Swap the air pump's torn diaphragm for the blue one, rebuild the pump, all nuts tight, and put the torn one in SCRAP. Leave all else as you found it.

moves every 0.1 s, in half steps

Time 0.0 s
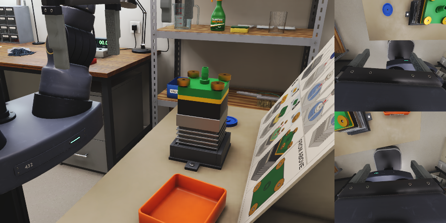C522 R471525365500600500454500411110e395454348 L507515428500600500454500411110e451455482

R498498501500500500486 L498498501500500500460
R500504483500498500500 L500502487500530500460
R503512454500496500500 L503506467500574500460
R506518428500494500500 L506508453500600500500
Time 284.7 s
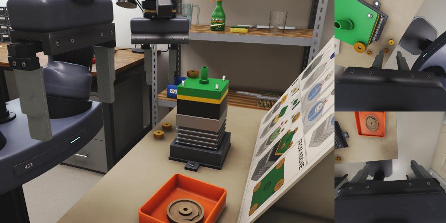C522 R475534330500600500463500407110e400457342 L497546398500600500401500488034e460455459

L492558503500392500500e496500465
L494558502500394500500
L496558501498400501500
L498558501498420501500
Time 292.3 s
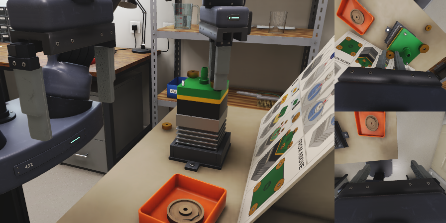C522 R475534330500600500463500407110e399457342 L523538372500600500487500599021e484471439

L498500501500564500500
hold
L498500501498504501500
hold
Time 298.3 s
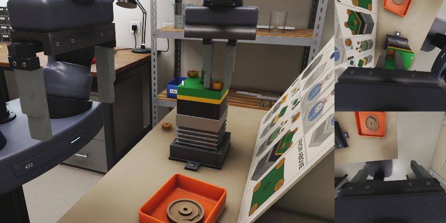C522 R475535330500600500463500407110e399457342 L522538372500600500407500538021e478468436

L497498499500612500500
L498498501500610500500
L498498501500610500500
L496498501500610500500
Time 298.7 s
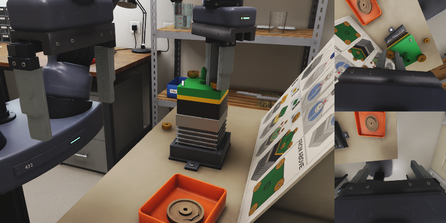C522 R475534330500600500463500407110e399457342 L523538372500600500467500594021e482470438

L496498501500612500500
L496498501500602500500
L496498501500566500500
hold
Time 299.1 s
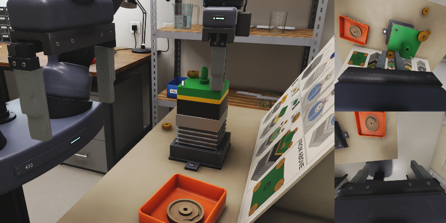C522 R475535330500600500463500407110e399457342 L523538371500600500525500597021e485472440

hold
L496498501500500500500
hold
L496498501500498500510
hold
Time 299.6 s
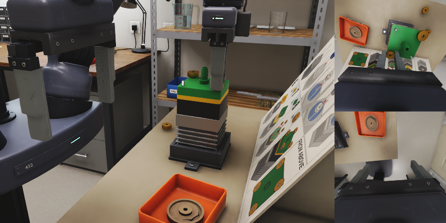C522 R475534330500600500463500407110e399457342 L523538371500600500527500596021e485472440

hold
hold
hold
hold
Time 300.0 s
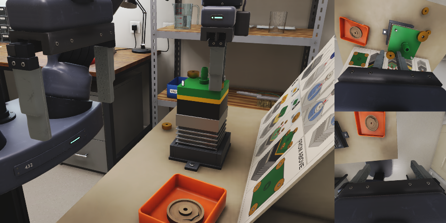C522 R474534330500600500463500407110e399457342 L522538371500600500526500596031e485472440

L501500502500492500500
L499500503500454500500
L498500501500412500500
L498498501500392500500
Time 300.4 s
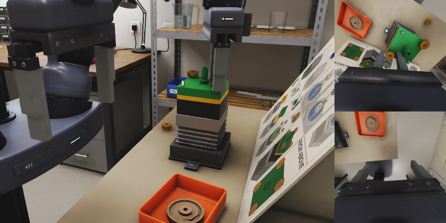C522 R475535330500600500463500407110e399457342 L522538371500600500502500600031e484471439

L499498503500390500500
L499498503500388500500
L498498501500388500500
L498498501500388500500
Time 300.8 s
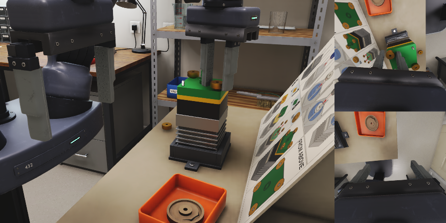C522 R475535330500600500463500407110e399457342 L522538371500600500420500560031e480469437

L499498503500388500500
L499498503500390500500
L498498501500390500500
L498500501500388500500
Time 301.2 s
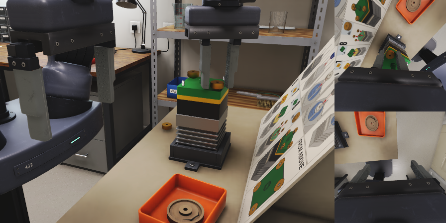C522 R475535330500600500463500407110e399457342 L522538371500600500402500480031e476468434

L499500503500388500500e477494478
L499498503500390500500
L498498501500390500500
L499498503500392500500
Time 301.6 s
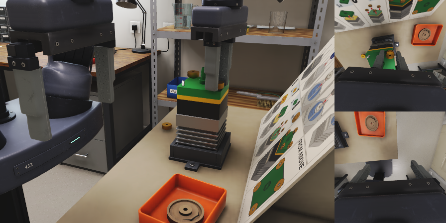C522 R475534330500600500463500407110e399457342 L522538371500600500451500413031e471466430

L499498503500392500500
L499500503500388500500
L498500501500390500500
L498498501500390500500
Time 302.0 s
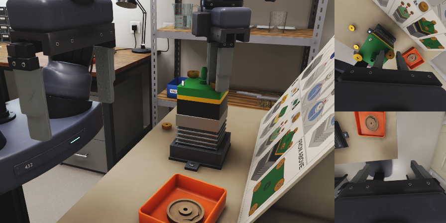C522 R475535330500600500463500407110e399457342 L522538371500600500532500405031e467466426

L499498503500390500500
L499498503500390500500
L498498501500390500500
L498498501499390498500
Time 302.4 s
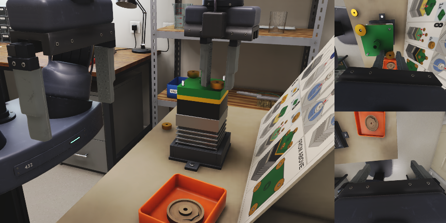C522 R475535330500600500463500407110e399457342 L522538371500600500592501462031e463467421

L499500503499392498500
L499500503500392500500
L499500503500396500469
L498498501500434500500
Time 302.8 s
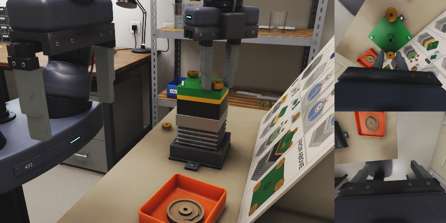C522 R475535330500600500463500407110e399457342 L522538371500600500591500541031e459468417

hold
hold
hold
hold
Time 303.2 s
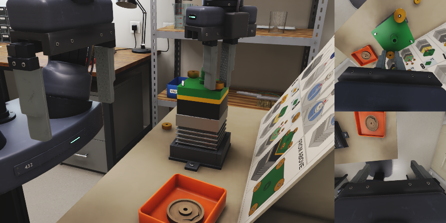C522 R475535330500600500463500407110e399457342 L522538371500600500587500550021e459468416

L497498503500508500500
L497500503500550500500e504500505
L497500503500594500500
L499500503500614500500
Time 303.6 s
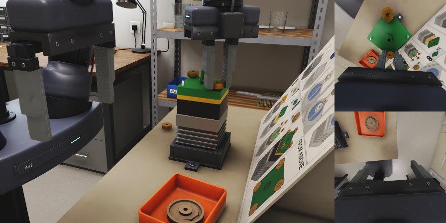C522 R475535330500600500463500407110e399457342 L522538371500600500599500515021e460468418

L499500503500618500500
L499500503500620500500
L499500503500616500500
L499500503500618500500
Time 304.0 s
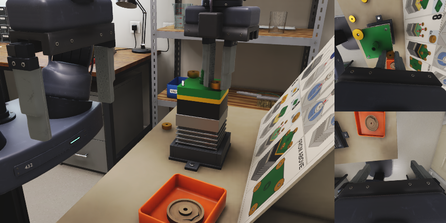C522 R475534330500600500463500407110e399457342 L522538371500600500573500432021e465466423

L499500503500616500500
L499500503500620500500
L499500503500618500500
L499500503500616500500
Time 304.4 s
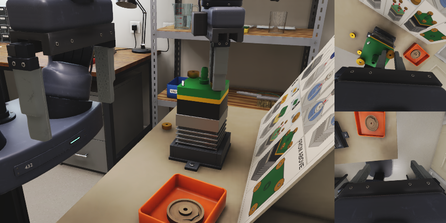C522 R475535330500600500463500407110e399457342 L522538371500600500493500400021e469466428

L498500501500620500500
L498500501500618500500
L498500501500616500500
L498500501500616500500
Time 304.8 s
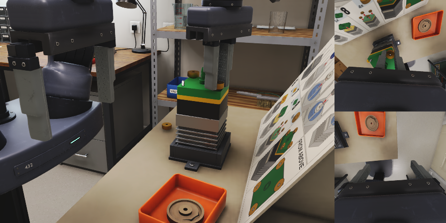C522 R475534330500600500463500407110e399457342 L522538372500600500417500444021e474467433

L498500501500618500500
L498500501500620500500
L498500501500620500500
L498500501500620500500e515508507
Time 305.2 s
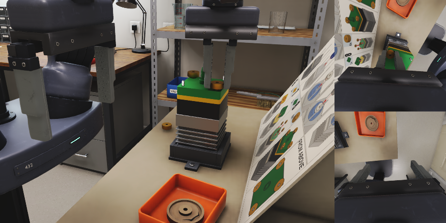C522 R475535330500600500463500407110e399457342 L522538372500600500402500518021e479469436

L498500501500618500500
L498500501500616500500
L498500501499618498500
L496500501499620498500
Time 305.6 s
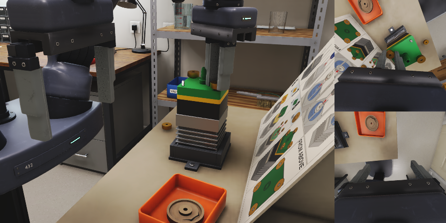C522 R475535330500600500463500407110e399457342 L523538372500600500463500593021e482470438

L496500501500610500510
L496500501500568500500
L496500501500524500500
hold
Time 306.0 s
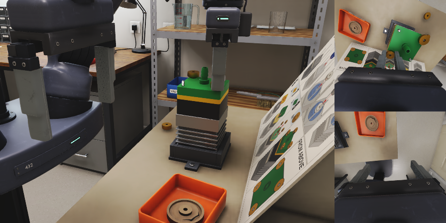C522 R475535330500600500463500407110e399457342 L523538371500600500515500599021e485472440

hold
hold
L501498502500492500500
L499498503500452500500
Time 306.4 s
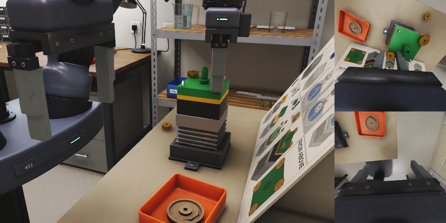C522 R475534330500600500463500407110e399457342 L522538371500600500513500599031e484472440

L498498501500410500500
L498498501500390500500
L499498503500388500500
L499498503499386498500
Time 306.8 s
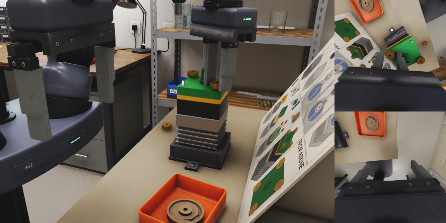C522 R475534330500600500463500407110e399457342 L522538371499600500450499587031e481470438

L498498501499390498500
L498498501500386500500
L498498501500386500500
L498500501500388500500
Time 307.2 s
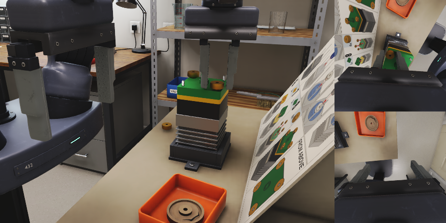C522 R475535330500600500463500407110e399457342 L522538371500600500400500508031e477468435

L499500503498388501500
L499498503498388501500
L499498503500390500500
L498498501500386500500
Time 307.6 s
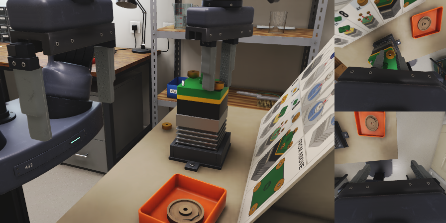C522 R475534330500600500463500407110e399457342 L522538371500600500421500439031e473467432

L499498503500386500500
L499498503500386500500e478498476
L498500501500388500500
L498500501500388500500
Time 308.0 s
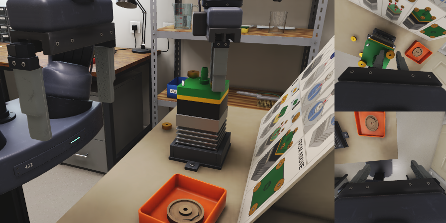C522 R475534330500600500463500407110e399457342 L522538371500600500495500400031e468466427

L499498503500386500500
L499498503500388500500
L499500503498390501500
L499498503498388501500
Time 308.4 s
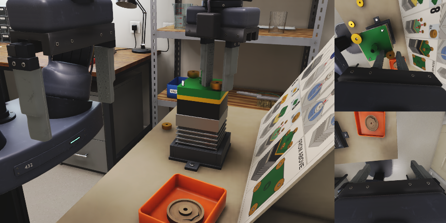C522 R475535330500600500463500407110e399457342 L522538371500600500572500431031e464466423

L499498503500396500469
L498498501500436500500
L498500501500478500500
hold
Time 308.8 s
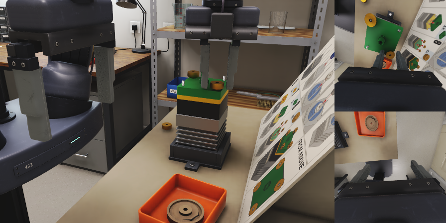C522 R475535330500600500463500407110e399457342 L522538371500600500599500485031e462467420

hold
hold
hold
hold
L499498503500548500500
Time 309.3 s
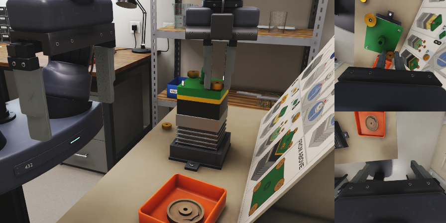C522 R475535330500600500463500407110e399457342 L522538371500600500599500485021e462467420

L499498503500598500500
L499498503500612500500
L499498503499612498500
L499498503499614498500
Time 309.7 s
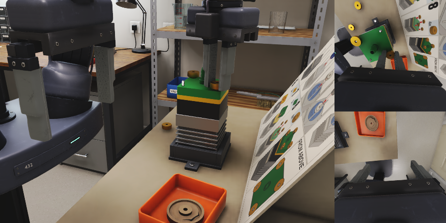C522 R475535330500600500463500407110e399457342 L522538371500600500559500419021e466466425

L499498503500616500500e518502515
L499498503500614500500
L499498503500616500500
L498498501500618500500
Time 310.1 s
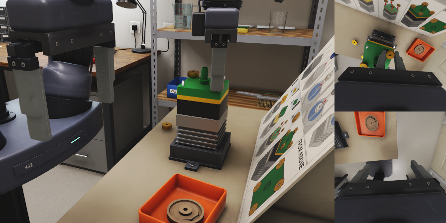C522 R475535330500600500463500407110e399457342 L522538371500600500474500403021e470466429

L498498501500614500500
L498498501500616500500
L498498501500614500500
L498498501500616500500
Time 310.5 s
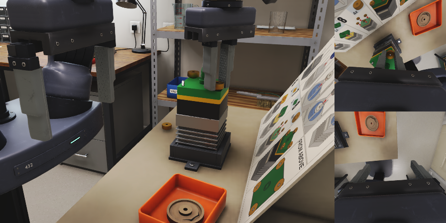C522 R475534330500600500463500407110e399457342 L522538372500600500410500457021e475467433

L498498501500616500500
L498498501500614500500
L498498501500618500500
L498498501500616500500
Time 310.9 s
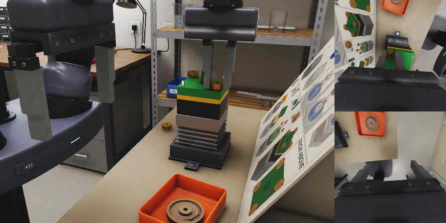C522 R475535330500600500463500407110e399457342 L522538372500600500409500542021e479469436

L498498501500616500500
L498498501500614500500
L496498501500614500500
L496498501500614500500
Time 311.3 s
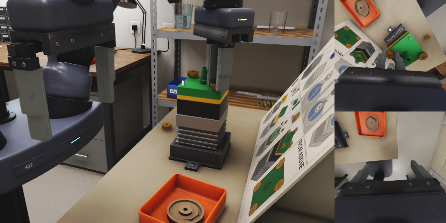C522 R475535330500600500463500407110e399457342 L523538371500600500475500597021e483471439

L496498501500608500510
L496498501500568500500
L496498501500524500500
hold
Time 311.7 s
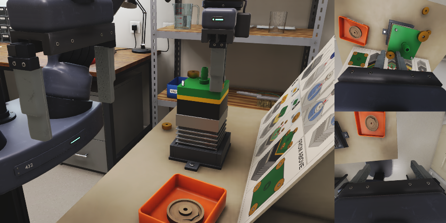C522 R475534330500600500463500407110e399457342 L522538371500600500527500596031e486472441

L499500503500492500500
L501500502500450500500
L498498501500408500500
L498498501500390500500
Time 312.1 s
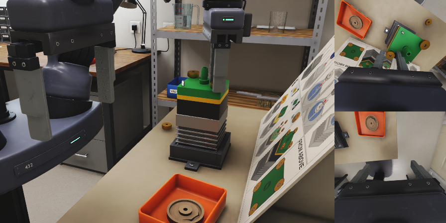C522 R475535330500600500463500407110e399457342 L522538371500600500490500600031e484471439

L499498503500390500500e477488485
L499498503500388500500
L498498501500388500500
L499500503500388500500
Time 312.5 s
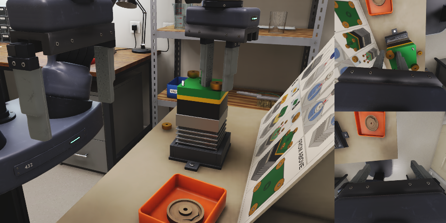C522 R475534330500600500463500407110e399457342 L522538371500600500419499559031e480469436

L499498503500388500500
L498498501499388498500
L498498501499388498500
L499498503500390500500
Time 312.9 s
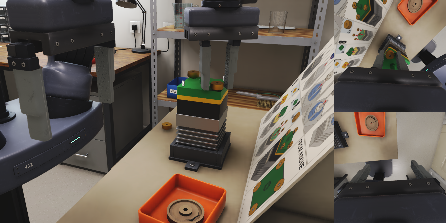C522 R475535330500600500463500407110e399457342 L522538371500600500403500476031e475467433

L499498503498390501500
L498500501498386501500
L498498501500386500500
L498498501500386500500
